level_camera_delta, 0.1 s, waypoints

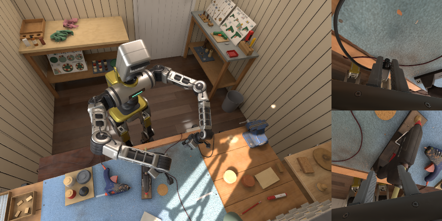R 22 935 248, -16 98 16, -64 2 -77, 42. L 230 1054 440, -39 92 6, -55 -18 -81, 16. Base. Camera 2030, 7 83 56, 100 -9 0

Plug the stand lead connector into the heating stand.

R518503518490468494500 L498490506509473517485 B500500500
